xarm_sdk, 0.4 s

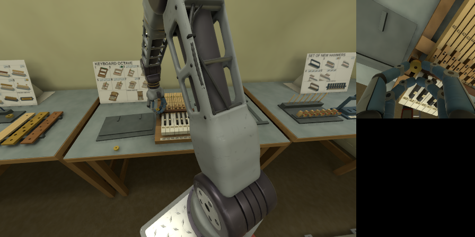R 811 -82 99, -7 -1 -100, 1 -100 0, 21, tips 18 -18 146, 18 19 146, -18 8 143, -18 -7 143. Base. Head -35 43. Camera 290 142 542, 60 -42 -68, -58 -82 0
arm.set_servo_cartesian([811.3, -82.4, 98.8, 179.7, 4.0, 0.3])
arm.set_gripper_position(139)
arm.move_thumb(18.4, -17.9, 146.3)
arm.move_index(18.4, 18.7, 146.4)
arm.move_middle(-18.4, 7.8, 143.0)
arm.move_ring(-18.4, -6.9, 142.6)
base.move(0.0, 0.0, 0.0)
head.move(-35.2, 42.5)

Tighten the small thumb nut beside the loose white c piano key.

arm.set_servo_cartesian([810.2, -77.7, 98.7, 179.8, 4.1, -15.5])
arm.set_gripper_position(159)
arm.move_thumb(18.1, -19.2, 146.4)
arm.move_index(18.4, 19.5, 146.3)
arm.move_middle(-18.4, 9.5, 143.4)
arm.move_ring(-18.4, -9.4, 143.0)
